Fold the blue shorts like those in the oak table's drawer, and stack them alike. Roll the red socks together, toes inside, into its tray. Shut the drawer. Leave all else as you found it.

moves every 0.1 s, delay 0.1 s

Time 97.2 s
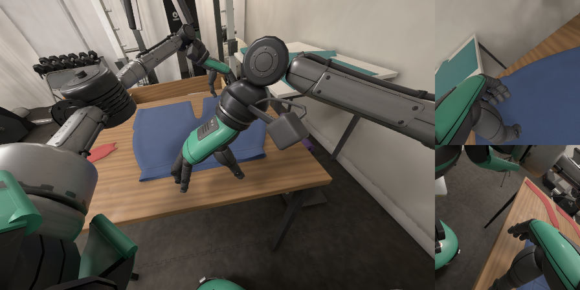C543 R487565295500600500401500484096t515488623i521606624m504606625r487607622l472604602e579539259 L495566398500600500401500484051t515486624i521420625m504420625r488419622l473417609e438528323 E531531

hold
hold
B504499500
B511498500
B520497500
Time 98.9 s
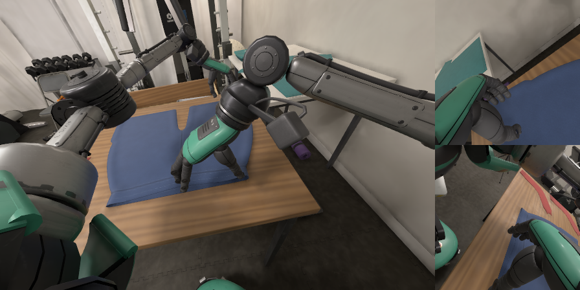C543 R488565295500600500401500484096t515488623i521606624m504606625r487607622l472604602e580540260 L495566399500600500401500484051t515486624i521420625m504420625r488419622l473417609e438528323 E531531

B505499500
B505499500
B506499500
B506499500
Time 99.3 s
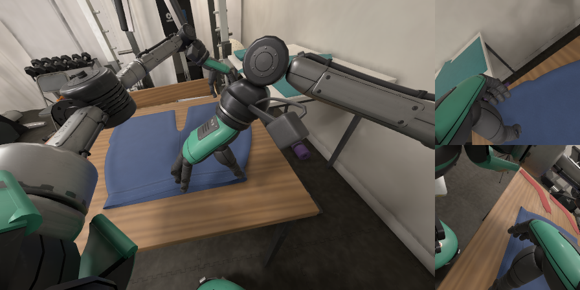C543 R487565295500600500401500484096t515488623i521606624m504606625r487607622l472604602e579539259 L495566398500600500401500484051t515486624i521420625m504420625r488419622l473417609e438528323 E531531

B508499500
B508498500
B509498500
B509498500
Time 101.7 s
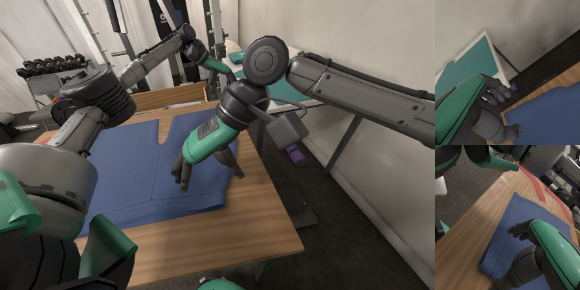C543 R487565295500600500401500484096t515488623i521606624m504606625r487607622l472604602e579539259 L495566398500600500401500484051t515486624i521420625m504420625r488419622l473417609e437528323 E531531

B504499500
hold
hold
hold
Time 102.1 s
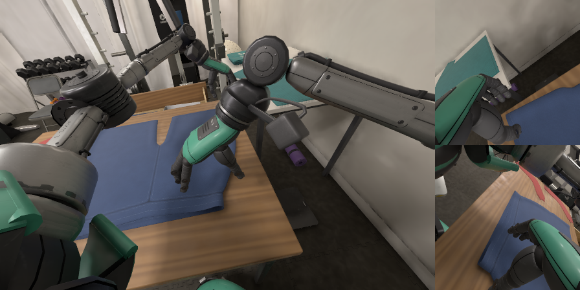C543 R487565295500600500401500484096t515488623i521606624m504606625r487607622l472604602e579539259 L495566398500600500401500484051t515486624i521420625m504420625r488419622l473417609e437528323 E531531

hold
hold
hold
hold
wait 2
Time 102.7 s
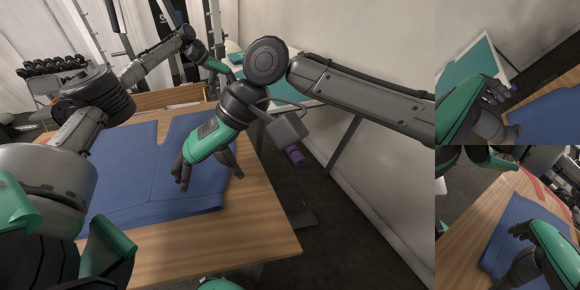C543 R487565295500600500401500484096t515488623i521606624m504606625r487607622l472604602e579539259 L495566398500600500401500484051t515486624i521420625m504420625r488419622l473417609e438528323 E531531

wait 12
R500501500t500501500i500499500m500499500r500499500l500499500 L501501500t500499500i500501500m500501500r500501500l500501500
R500503501t500506501i500494501m500493500r500493500l500495503 L501503501t500495500i500505500m500505500r500505500l500505500
R500506501t500512501i500489501m500488500r500488500l500492504 L502505502
R500508502t500515501i500486501m500488500r500488500 L503507503t500499500i500501500m500501500r500505500l500504500
R500510502t500513500i500488500m500488500r500488500l501493503 L504508504t500490498i500505499m500502499
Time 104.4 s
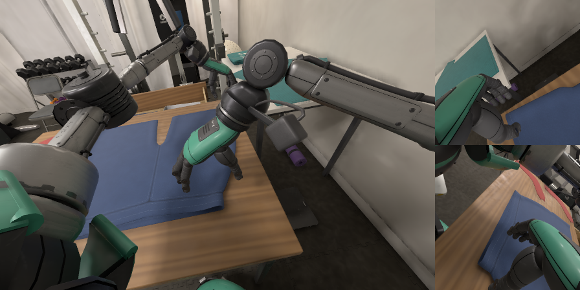C543 R487566295500600500401500484085t515497624i521596625m504597625r488597622l472598606e579541259 L496567399500600500401500484043t515482624i521424625m504424625r488423622l473422609e439529323 E531531

R500510502t500512500i500489500m500488500r500488500l501493503 L504510504t500499500i500502500m500502500
R500511502t500513500i500489500m500488500r500488500l500489503 L504510504t500493500i500505500m500503500
R500511502t500512500i500488500m500488500r500488500l500486502 L504510504t501484497i499509499m500506499
R500512502t500504500i500499500m500499500r500495500l500491500 L503510504t500502500i500499500m500500501
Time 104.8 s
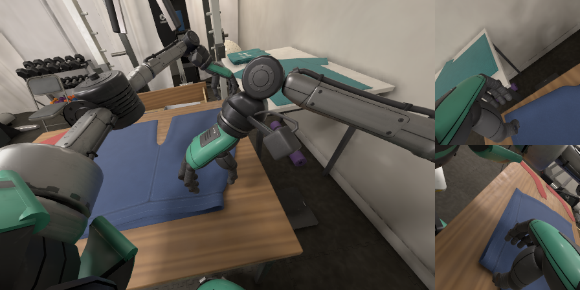C543 R487571296500600500401500484050t515515624i521579626m504580625r488580622l472584610e579543259 L497572401500600500401500484030t516473623i521430625m504427625r488425622l473423609e443531324 E531531

R500511502t501517497i500492499m500496499r500495500l500494499 L503511503m500498500
R500511502500499500500t500501500i500497500m500496500r500497500l500500499 L502510502500499500500t499511502
R500511501t499500500i500496500l500497500 L502510502m500499500
R499512500t500502500i500497500m500499500 L502511502
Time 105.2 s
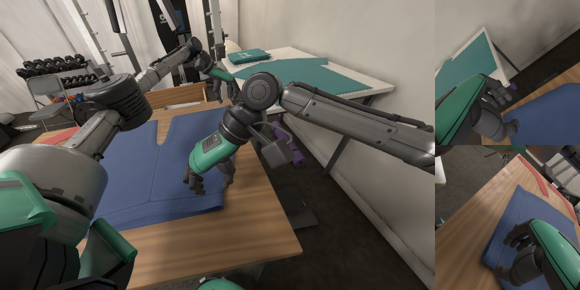C543 R487576297500600500401500483039t515521624i521574625m504576625r488575622l473579609e579545259 L498576402500600500401500483039t515480624i521426625m504426625r488425622l473423609e446532324 E531531

R500512501t500498500i500499500m500499500 L501511502
R500511501i500501500 L501511501
R500511500 L500511501
R500512499i500501500 L500511500
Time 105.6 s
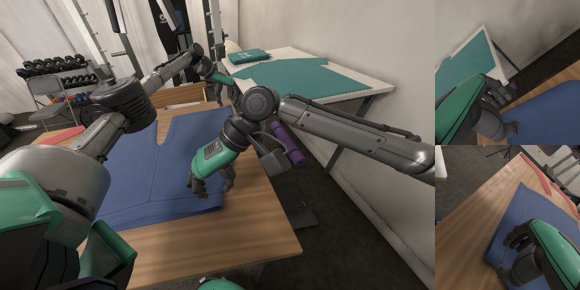C543 R487580297500600500401500483039t515520624i521574625m504575625r488575622l473577609e579548258 L499580403500600500401500483040t515480624i521426625m504426625r488425622l473423609e447535324 E531531

R500512499e502502499 L500510500
R500511500 L500510500
R500510500 L500511500
R500510500 L500510500
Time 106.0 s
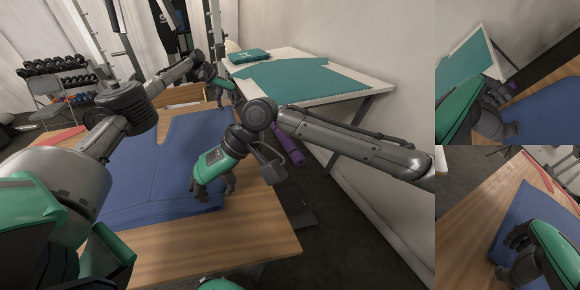C543 R487585297500600500401500483040t515519624i521574625m504575625r488575622l473577609e579549258 L498585403500600500401500483040t515480624i521426625m504426625r488425622l473423609e448537324 E531531

R500509500 L500509500
R500507500 L500506500
R501506500 L500505500
hold
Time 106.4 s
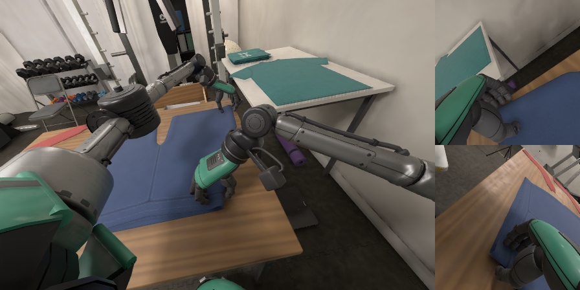C543 R487587298499600500401499483039t515519624i521573625m504574625r488575622l473577609e579550258 L499587403500600500401500483040t514481624i521426625m504426625r488425622l473423609e448538324 E531531

Lt501500500
Rm500501501
Ri500502500
hold
Rt500504501i500497501m500496501r500495500l500495500 L499504500t501495500i500504500m500505500r499505500l500505500
R500503500i500497501 L498502500
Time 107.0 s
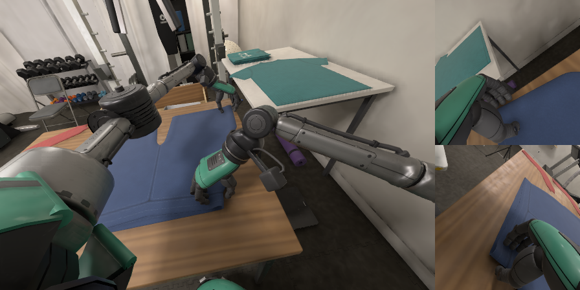C543 R487587297499600500401499483038t515520624i521573625m504573625r488574622l473575609e580551258 L499587403500600500401500484039t514481624i521427625m504427625r488426622l473424609e448538325 E531531

R499502500t500504500i500496500r500495500l500495500 L497501500i500504500m500505500r500505500l500505500
R499503500t500505500i500494500m500495500r500495500l500495500 L497501500t501496500i500504500m500505500r500505500l500505500
R499503500t500506500m500495500r500495500l500495500 L498502500t501496500i500504500m500505500r500505500l500505500
R499503500i500495500m500495500r500495500l500495500 L498502500t500496500i500504500m500505500r500505500l500505500
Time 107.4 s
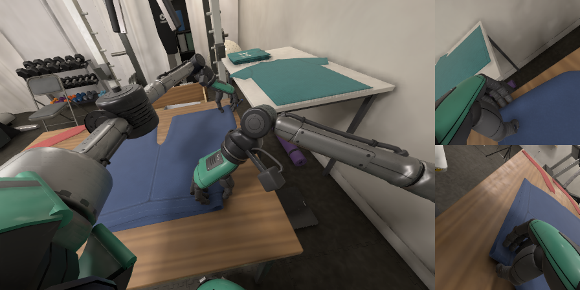C543 R486587297499600500401499483027t515526625i521568626m504568625r488567622l472568609e579550258 L498587403500600500401500483029t515476624i521432625m504433626r487433622l472431609e447538324 E531531

R498503500t500505500i500494500m500495500r500495500l500495500 L497502500t500496500i500504500m500506500r500505500l500505500
Rt500506500i500494500m500495500r500495500l500495500 L497502500t500495500i500504500m500506500r500505500l500505500
R499503500i500494500m500495500r500495500l500495500 L497502500t500495500i500504500m500506500r500505500l500505500
R499503500t500506500i500493500m500495500r500495500l500495500 L497502500t500495500i500504500m500506500r500505500l500505500
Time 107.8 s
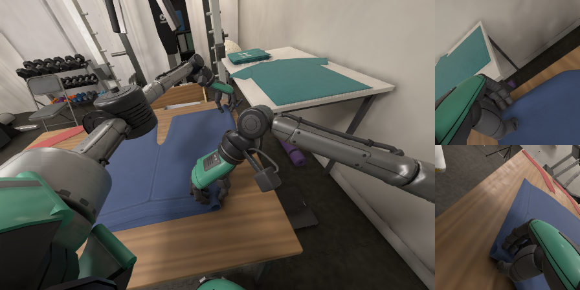C543 R485587297499600500401499483017t515531625i521563626m504564626r488561622l472562609e578550258 L497587403500600500401500483019t515473624i521437625m504440626r487440622l472438609e446538324 E531531

R499503500t500506500i500493500m500494500r500494500l500495500 L497502500t500495500i500504500m500506500r500505500l500505500
R499503500t501507499i500492499m500494500r500494500l500495500 L497502500t500494500i500505500m500506499r500505500l500505500
R499504500t501508499i500497499m500494500r500494500l500495500 L497502499t500494500i500506500m500506499r500505500l500505500
R499504500t501508499m500494499r500494500l500495500 Lt500493499i500506499m500507499r500505500l500505500
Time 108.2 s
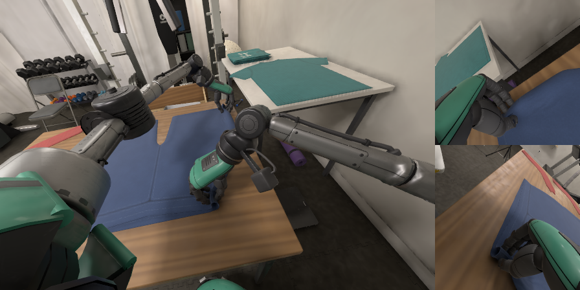C543 R484587297499600500401499483007t514536625i521558626m504558626r488554622l472556609e577550259 L496587403500600500401500483011t515469625i521441626m504445626r487446622l472444609e444538324 E531531

R499504500t501507499m500494499r500494500l501495500 L497502500t500498499i500507499r500506500l501506500
R499504500t501507500m500499500r500495499l501495500 L497503500i500507499m500503498r500506500l501506500
R499504500t503519493i500491497m501495498r500500499l500499500 L496503500
Rt505534483i499482493m501490495 Li499507499
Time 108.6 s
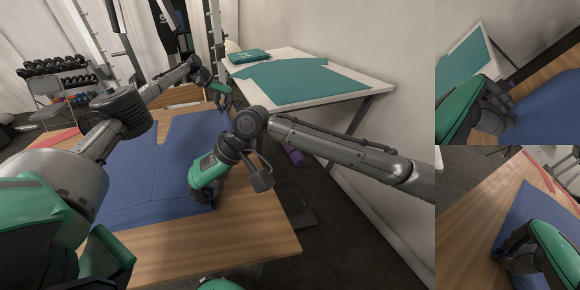C543 R483587297500600501401500483003t514538626i521557626m504556626r487548622l472551609e577550259 L495587403500600500401500484009t516470625i522445626m504447626r487452622l472450609e443538324 E531531

R499504500t507544473i499476489m501486493r500501500l500501500
Lt501482495i499510496m501506498
Lt503466487i498517492m501510496
Lt505457477i498521488m501513493
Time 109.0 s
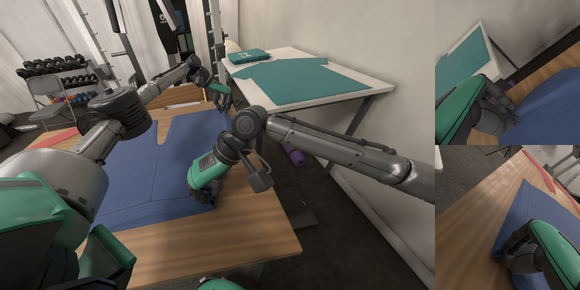C543 R483587297500600501401500483000t513541625i519555625m504555625r487549621l472551609e577550259 L494587402500600500401500483001t518465624i523450625m504449625r487453622l473451609e443538324 E531531

Ri500477489
Lt503460478i494521489m502512494
Li496524488
Lt504460478i497525488m503512494
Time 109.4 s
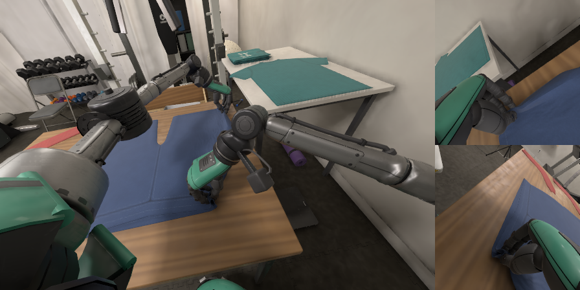C543 R483587297500600501401500483000t514541625i521555625m504555625r487549621l472551609e577550259 L494587402500600500401500484000t517463624i521447626m502451625r487453622l473451609e443538324 E531531

Li497527487m503513494
L500501501
R500501500 L499498500m500514493
R500498500 L498494500t503459476m500514492
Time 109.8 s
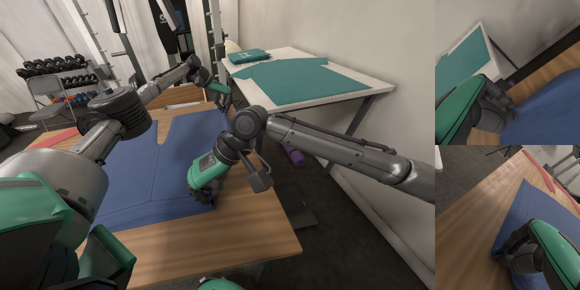C543 R483587297500600501401500483000t514541625i521555625m504555625r487549621l472551609e577550259 L495587402500600500401500483000t518463624i522448626m506451626r487453622l473451609e443538324 E531531

R500495500 L497488500e496491499
R499492499 L497484499t504458476i496527486
R499489499l500499500 L495482498
R498489499 L494483498
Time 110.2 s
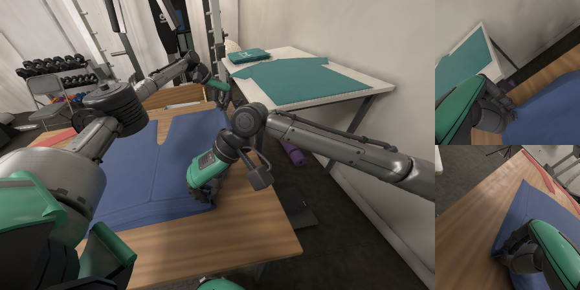C543 R483585297500600500401500483000t514541625i521555625m504556625r487549621l472551609e576549259 L493583402500600500401500483000t518463624i522448626m503451626r487453622l473451609e441535324 E531531

R498489500 L493483499
R497490500 L493484498
R497490500 L491484498
R497490500 L491484498
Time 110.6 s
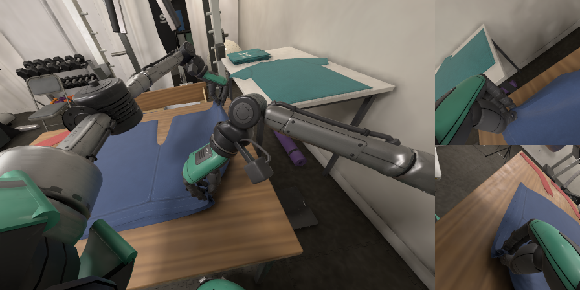C543 R482581297500600500401500483000t514541625i521554625m504556625r487549621l472550609e575547260 L491576401500600500401500483000t518463624i522448626m503451626r487453622l473451609e438532323 E531531

R497491499 L492487498
R497493499 L493490498
hold
hold
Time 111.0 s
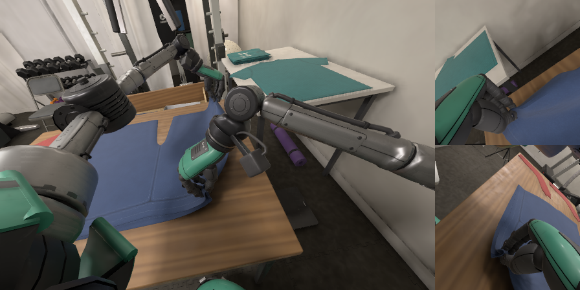C543 R481577297500600500401500483000t514541625i521554625m504556625r487549621l472550609e574546261 L487571401500600500401500483000t518463624i522448626m503451626r487453622l473451609e436531323 E531531

L500500500
hold
hold
hold
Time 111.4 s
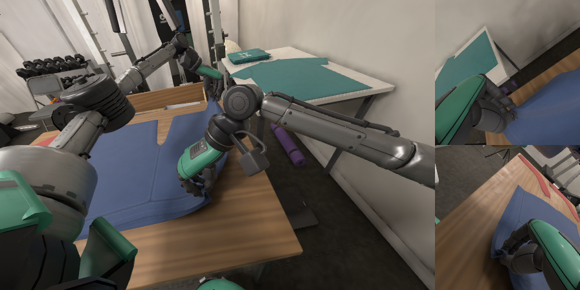C543 R481578297500600500401500483000t514541625i521554625m504556625r487549621l472550609e574546261 L487571401500600500401500483000t518463624i522448626m503451626r487453622l473451609e436531323 E531531

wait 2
R500498500 L497494499
R499497500 L493488498
R498495499 L487481497
R498494499 L484478497
R498493499e500491501 L481476497
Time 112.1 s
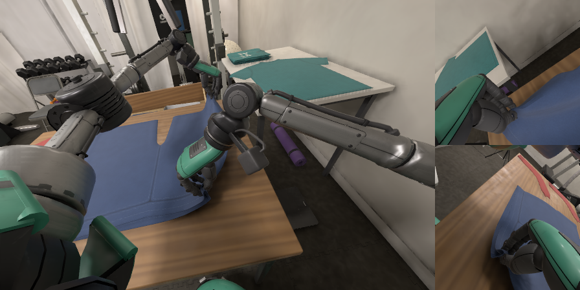C543 R480576297500600500401500483000t514541625i521554625m504556626r487549621l472550609e574545261 L484566400500600500401500483000t518463624i522448626m503451626r487453622l473451609e433529322 E531531

R497494500e500487502 L480477496
R497494500e500487502 L479478496
R496495499e499489502 L478480496
R496494499e499489501 L477480496
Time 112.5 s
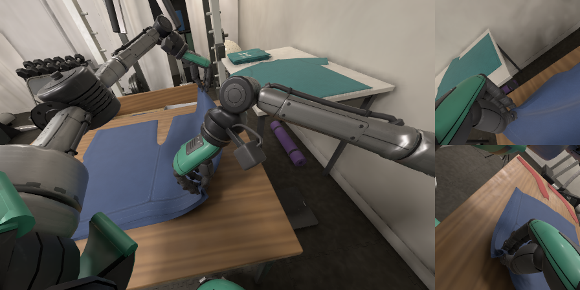C543 R479574297500600500401500483000t514541625i521554625m504556626r487549621l472550609e574540262 L476557398501600500401500483000t518463624i522448626m503451626r487453622l473451609e428526320 E531531

R496495499e499489501 L476481495500500501500
R496495499e499489501 L475483495
R496496499e498489501 L475486496
R496496499e499490500 L478488497
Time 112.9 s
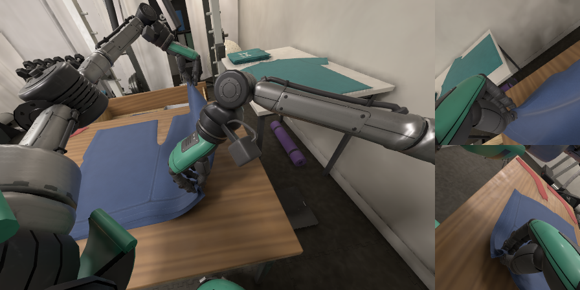C543 R478572296500600500401500483000t514541625i521554625m504556626r487549621l472550609e573536263 L466550397500600500401500483000t518463624i522448626m503451626r487453622l473451609e424523318 E531531

R497497499e499491500 L484491497
Re500494500 L491496498
L497498499
hold
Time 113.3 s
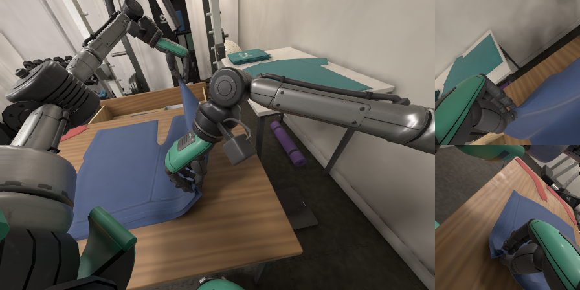C543 R477572296500600500401500483000t514541625i521554625m504556626r487549621l472550609e573533263 L460548396500600500401500483000t518463624i522448626m503451626r487453622l473451609e422523318 E531531

hold
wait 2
L501499499
hold
hold
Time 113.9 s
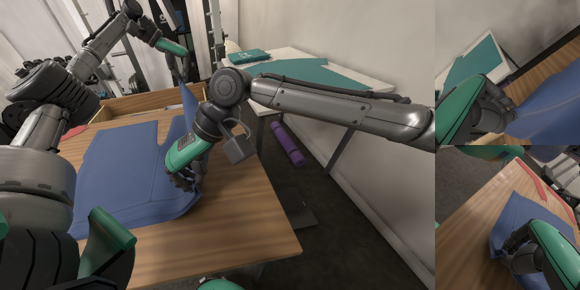C543 R477572296500600500401500483000t514541625i521554625m504556626r487549621l472550609e573533263 L461548396500600500401500483000t518463624i522448626m503451626r487453622l473451609e422523318 E531531

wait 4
B499501500
B495505500
B490512500
B484519499
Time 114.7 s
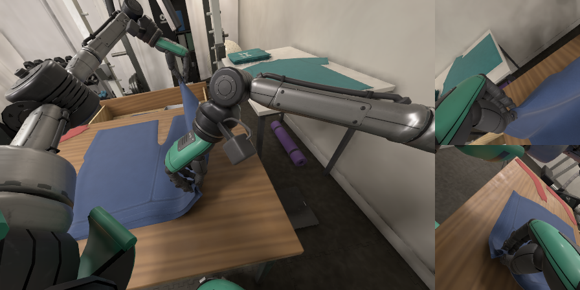C543 R477572296500600500401500483000t514541625i521554625m504556626r487549621l472550609e573533263 L460547396499600500401499483000t518463624i522448626m503451626r487453622l473451609e422523318 E532531

B480525499
B475530499
B472534500
B469537499
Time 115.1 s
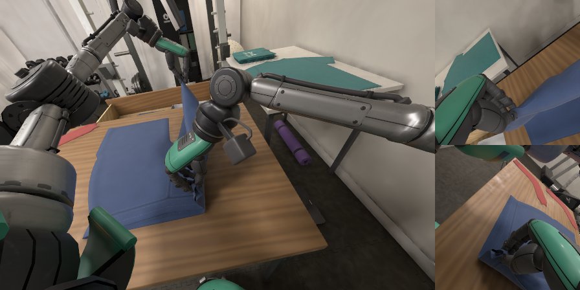C543 R477572296500600500401500483000t514541625i521554625m504556626r487549622l472550609e572533262 L460548396500600500401500483000t518463624i522448626m503451626r487453622l473451609e422523318 E531531

B467539499
B466540499
B466540499
B467539499
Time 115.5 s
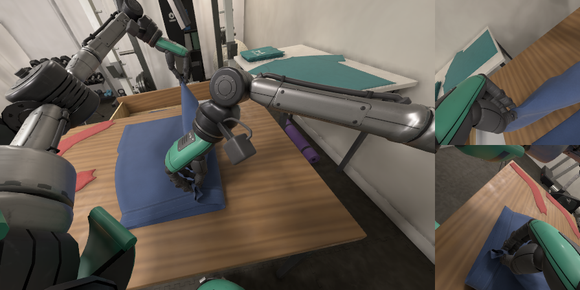C543 R477572296500600500401500483000t514541625i521554625m504556626r487549622l472550609e573533263 L461548396500600500401500483000t518463624i522448626m503451626r487453622l473451609e422523318 E531531

B469537499
B472534499
B475530499
B479524500
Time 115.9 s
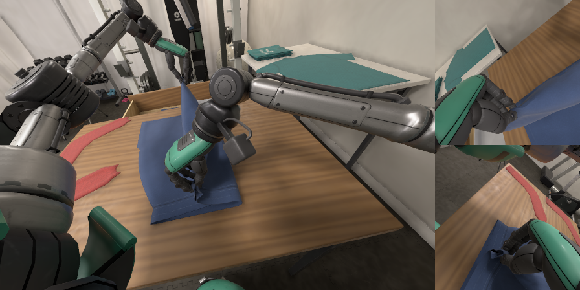C543 R477572296500600500401500483000t514541625i521554625m504556626r487549622l472550609e575533263 L461548396500600500401500483000t518463624i522448626m503451626r487453622l473451609e424523318 E531531

B484518500
B490512500
B495507499
hold
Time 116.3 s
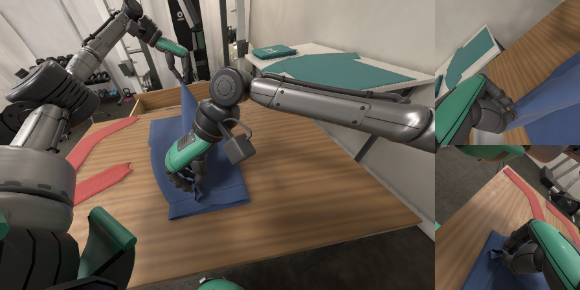C543 R477572296501600500401501483000t514541625i521554625m504556626r487549622l472550609e573533263 L461548396500600500401500483000t518463624i522448626m503451626r487453622l473451609e423523318 E531531

hold
hold
hold
hold
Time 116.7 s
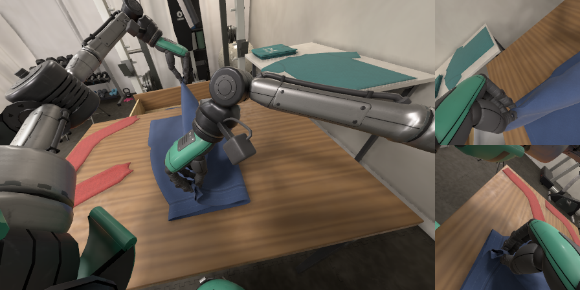C543 R477572296500600500401500483000t514541625i521554625m504556626r487549622l472550609e573533263 L461548396500600500401500483000t518463624i522448626m503451626r487453622l473451609e422523318 E531531

hold
hold
R499500499 L497501499
R498500499500500499500e498492501 L493502498500500499500
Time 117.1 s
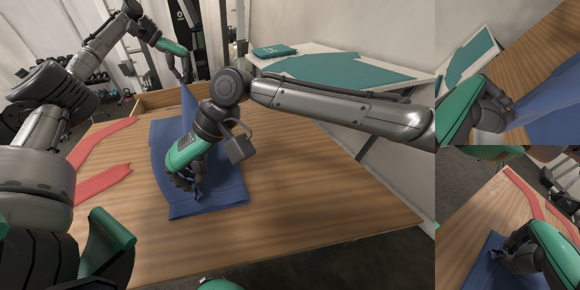C543 R476572296500600500401500483000t514541625i521554625m504556626r487549622l472550609e573533263 L460548395500600500401500483000t518463624i522448626m503451626r487453622l473451609e422523318 E531531

R496501499501500497500e496487501 L488504498500500497500
R495502499501500497500e495486501 L484506498501500497500
R493503498501500497500 L481508497501500496500
R493504498500501496500 L480510496501500496500
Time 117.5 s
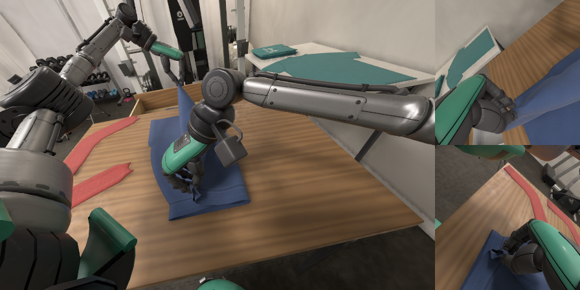C543 R475573296504600501402504483000t514541625i521554625m504556626r487549622l472550609e571529263 L455550395504600501401504483000t518463624i522448626m503451626r487453622l473451609e417525316 E531531

R493504498501501495500 L479511497500500495500
R494504499501500495500 L478512497500500496500
R494505498501500496500 L478513497500500496500
R494504498501500496500 L479513496501500495500
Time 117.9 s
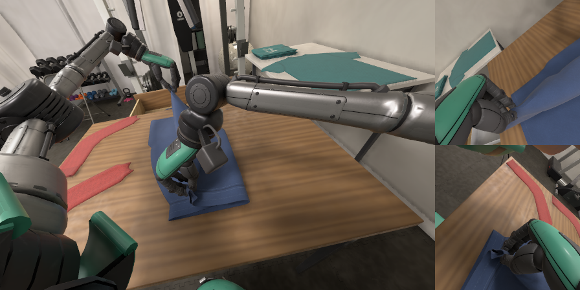C543 R473575295510599502402511483000t514540625i521554625m504556625r487549622l472550609e566527264 L446555393510600501402510483000t518463624i522448626m503451626r487453622l473451609e411528313 E531531

R494504498501500495500 L479513497501500495500
R495504498501500495500 L479514497501500495500
R495505498501500496500 L480515497501500495500
R495505499501500496500r500499500 L480515497501500494500
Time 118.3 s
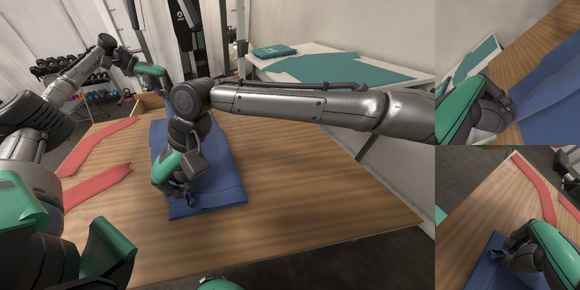C543 R471577295517599503403517484000t514540625i521554625m504556625r487549622l472550609e562525265 L438561392517599503403517484000t518463624i522448626m503451626r487453622l473451609e406532309 E531531

R495504498500500495500 L481516497501500494500
R495504498500500495500 L481517497501500494500
R495505498501500495500 L481518497501500494500
R496506499501500496500 L481518497500500493500
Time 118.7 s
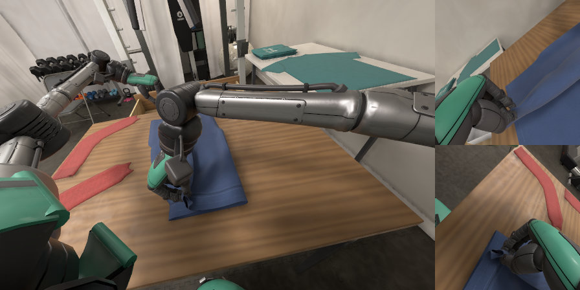C543 R469579294523597504404524484000t514540625i521554625m504555625r487549622l472550609e558524266 L431568391525597505405525484000t518463624i522448626m503451626r487453622l473451609e403534307 E531531

R496506499501500496500 L483518497500500493500
R496506499501500496500 L485519497501500494500
R496506498501500495500 L486519498501500494500
R496506498501500495500 L487519498501500495500
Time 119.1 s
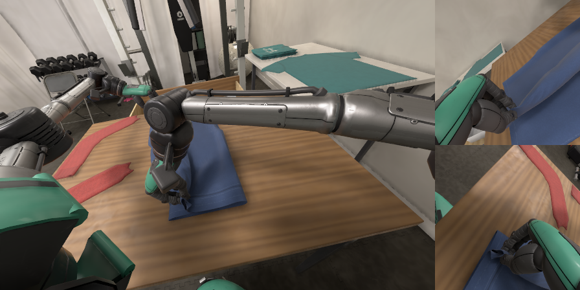C543 R467582294529596505406530484000t514540625i521554625m504555625r487549622l472550609e554523267 L424576390534594506407534484000t518463624i522448626m503451626r487453622l473451609e403538307 E531531

R496505498501501496500 L489519498501500495500
R497505499500500497500 L491517498501500496500
R498504499500500498500 L493513499500500497500
R499503499500500498500 L495509499500500498500
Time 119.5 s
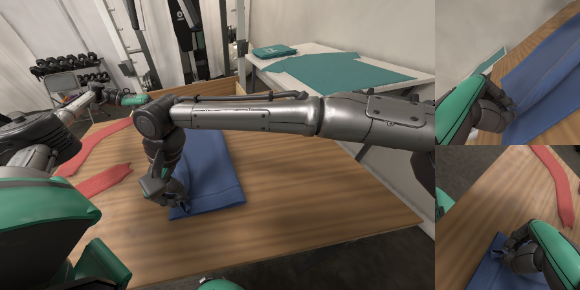C543 R466584294534594505407534484000t514540625i521554625m504555625r487549622l472550609e550523267 L421582389539592507410540485000t518463624i522448626m503451626r487453622l473451609e406541309 E531531

R499501499 L497505499500500499500
hold
hold
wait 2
Rt506538478i499482491m500490495r500502500l500503500 Lt503463481i497523489m502510494r500497500l499497500
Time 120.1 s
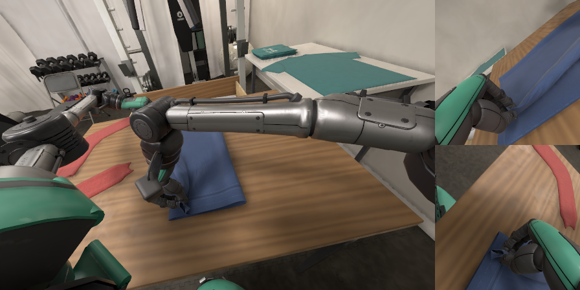C543 R466584294535594506408535484000t514540625i521554625m504555625r487549622l472550609e549523267 L420584389540591507410541485000t518463624i522448626m503451626r487453622l473451609e407542310 E531531

Rt503515492i500498497m500502498r499512501l498509501 Lt500484493i499502499m501495499r499489501l498491501
Rt501486500i500516501m500514500r499524501l499521501 L499499500t498510500i499484500m500479501r498472502l498479501
Rt501475501i501521501m500519501r500524500l500523500 Lt497521501i500478499m501474501r499477501l500475500
Rt501472501i500521501m500518501 Lt497527502i499478498m502479499r501487499l501483499
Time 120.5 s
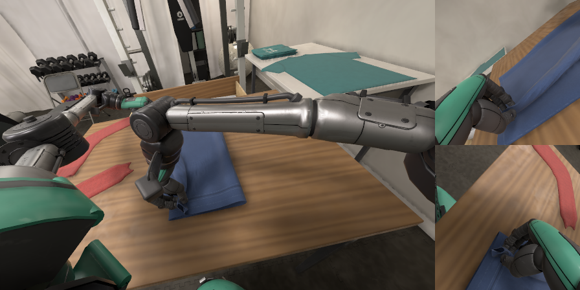C543 R466584293535594506408535484021t515531624i521567625m504568625r486570623l471570611e550523267 L420584389540591507410541485020t516469624i521435626m502433627r486430624l471432610e407542310 E531531

Rt501485500i500510500m500509500l501509499 Lt499515501i500488499r502493498l501491499
R500499500t500496500i500502500r501502499l501504499 Li500497500m501497499l501495499
Rt500501500 Lt500499500i500501500
Lm500501500
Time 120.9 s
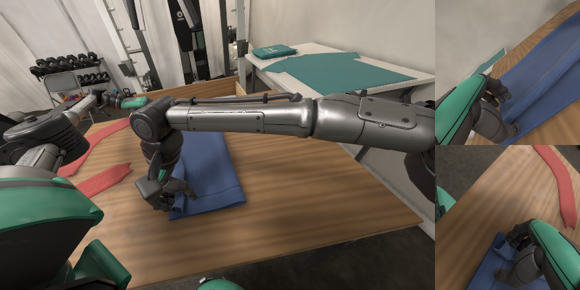C543 R466584293535594506408535485045t515517625i521576626m504577625r488577621l472579609e550523267 L420584389540591507410541485045t515483625i521424625m504423625r488423622l472421609e407542310 E531531

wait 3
R499499500 L499499499
R499498500 L498499499
hold
R500499499 L499499500
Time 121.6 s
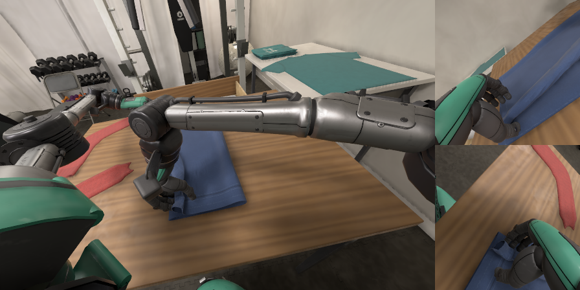C543 R466584294535594506408535485044t515517624i521576626m504577625r488577621l472579609e549523267 L419584389540591507410541485044t515483625i521424625m504423625r488423622l472421609e408542310 E531531

R500499499
hold
hold
hold
R499494500500500501500 L497496499
